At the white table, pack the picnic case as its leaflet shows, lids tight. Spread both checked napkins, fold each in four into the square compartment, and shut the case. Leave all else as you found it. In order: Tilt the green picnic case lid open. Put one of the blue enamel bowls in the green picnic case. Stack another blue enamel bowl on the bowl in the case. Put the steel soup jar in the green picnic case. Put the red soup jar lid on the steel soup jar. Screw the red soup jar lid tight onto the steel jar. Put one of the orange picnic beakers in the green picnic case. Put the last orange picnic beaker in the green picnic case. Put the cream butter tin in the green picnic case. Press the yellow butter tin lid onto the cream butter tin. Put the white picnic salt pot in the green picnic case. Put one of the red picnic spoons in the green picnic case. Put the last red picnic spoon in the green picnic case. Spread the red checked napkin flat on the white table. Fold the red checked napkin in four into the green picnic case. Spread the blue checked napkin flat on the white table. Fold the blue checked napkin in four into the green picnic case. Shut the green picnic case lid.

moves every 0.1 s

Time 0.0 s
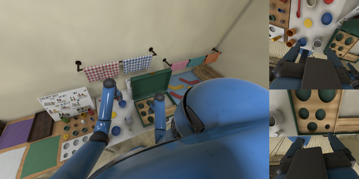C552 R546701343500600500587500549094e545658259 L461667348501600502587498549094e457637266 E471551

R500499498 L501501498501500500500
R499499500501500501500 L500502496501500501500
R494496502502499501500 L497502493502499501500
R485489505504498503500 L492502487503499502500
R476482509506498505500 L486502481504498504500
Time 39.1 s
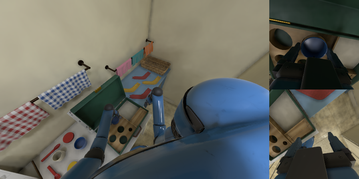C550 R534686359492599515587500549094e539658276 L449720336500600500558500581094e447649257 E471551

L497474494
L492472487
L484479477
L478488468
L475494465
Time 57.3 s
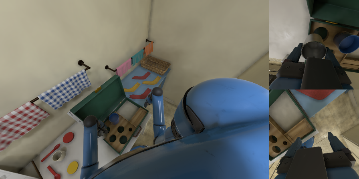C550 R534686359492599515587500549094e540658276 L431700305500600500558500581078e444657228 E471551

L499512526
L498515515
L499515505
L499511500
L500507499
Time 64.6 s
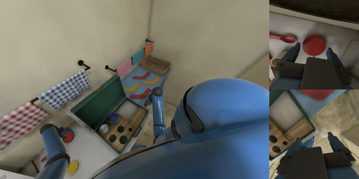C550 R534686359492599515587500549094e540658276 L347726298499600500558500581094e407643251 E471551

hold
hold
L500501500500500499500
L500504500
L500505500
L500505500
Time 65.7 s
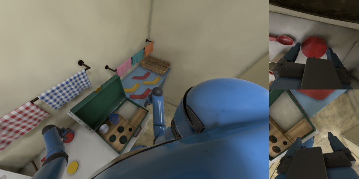C550 R534686359492599515587500549094e539658276 L347731298500600500558500581094e405641252 E471551

L500505500
L500504500
L500504500
L500503500
hold
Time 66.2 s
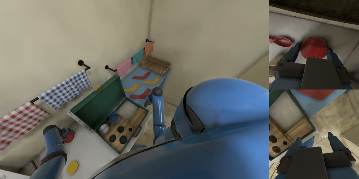C550 R534686359492599515587500549094e540658276 L347733298500600500558500581094e403640253 E471551

hold
L500500500500500500460
L500500500500500500460
L500499500500500500460
L500499500500500500460
L500500500500500500490
L500500500500500500490
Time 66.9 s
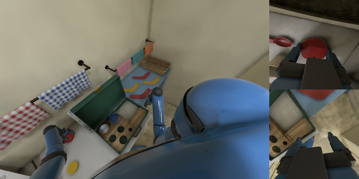C550 R534686359492599515587500549094e540658276 L347733298500600500558500581086e403640253 E471551

L500499500500500500490
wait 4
L501496499
L502491499
L504484498500499500500
L508477496500497500500
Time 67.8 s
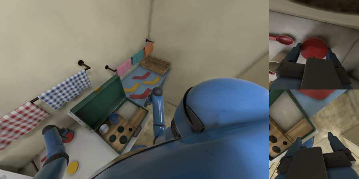C550 R534686359492599515587500549094e540658276 L348729298500600500558500582086e407643251 E471551

L517475491500492500500
L527475487500487500500
L535478484500484499500
L539482483500484499500
L541485483499484500500
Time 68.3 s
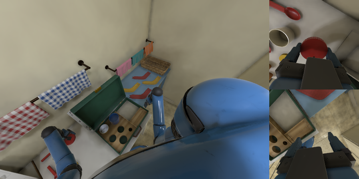C550 R533686359492599515587500549094e539658276 L363717291500600501537499593086e424653238 E471551

L541487485499484500500
L539490488500483499500
L537491491500482499500
L536492494500482499500
L535493496500482499500
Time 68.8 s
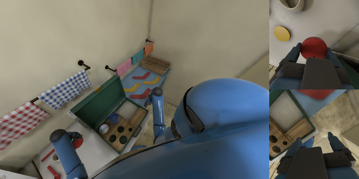C550 R533686359492599515587500549094e539658276 L383711285500600500508500600086e439657226 E471551

L535494498500482499500
L534494500500482500500
L533494502500482500500
L531495504500483499500
L528497507500483499500
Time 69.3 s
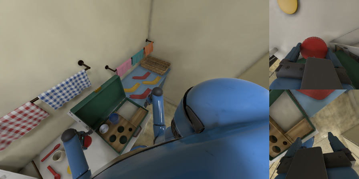C550 R533686359492599515587500549094e539658276 L403707285500600500470500595086e446658219 E471551

L525498510500482500500
L522499513500482500500
L520499516501482499500
L519499520501482499500
L519500522500482500500
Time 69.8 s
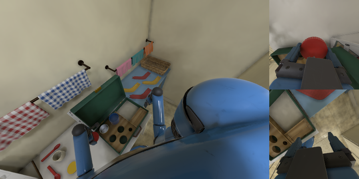C550 R534686359492599515587500549094e540658276 L416707294500600500439500579086e445658220 E471551

L520500523500482500500
L520500523500482500500
L519500522500483499500
L518499521501483499500
L515499518501482500500
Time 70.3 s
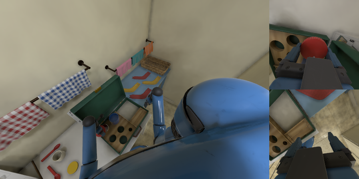C550 R534686359492599515587500549094e539658276 L426707306500600500416500554086e444657228 E471551

L511500515500483500500
L507502511500485500500
L505504507500487500500
L503505504501489500500
L501504503501492500500
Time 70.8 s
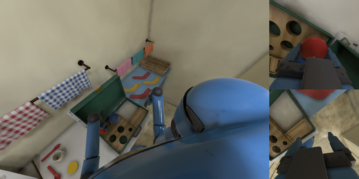C550 R534686359492599515587500549094e540658276 L430709312500600500404500529086e443657233 E471551

L500504502500495500500
L500502502500497500500
hold
hold
hold
L500501499
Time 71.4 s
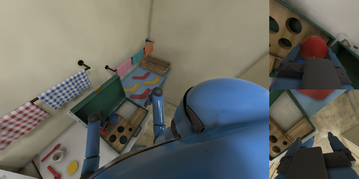C550 R534686359492599515587500549094e539658276 L431710312500600500403500524086e443657233 E471551

L500503499500499500500
L500503500
L500503500
L500503500
L500503500
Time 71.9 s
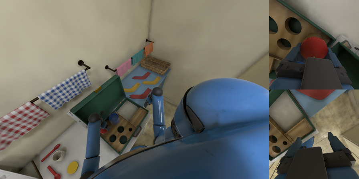C550 R534686359492599515587500549094e539658276 L431711312500600500403500523086e443657233 E471551

L500504500
L500500500
hold
hold
hold
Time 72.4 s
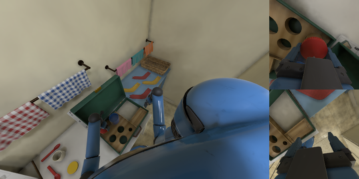C550 R534686359492599515587500549094e540658276 L431711312500600500403500523086e443657233 E471551

hold
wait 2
L500499500
L500499499500501499500
hold
L500499499500500500500
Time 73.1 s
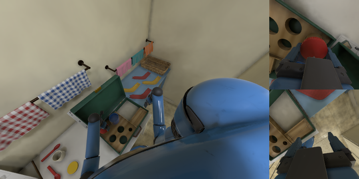C550 R534686359492599515587500549094e540658276 L431711312501600500403501524086e443657233 E471551

L500500499
L500502499
L500503500
L500503500
L500503501
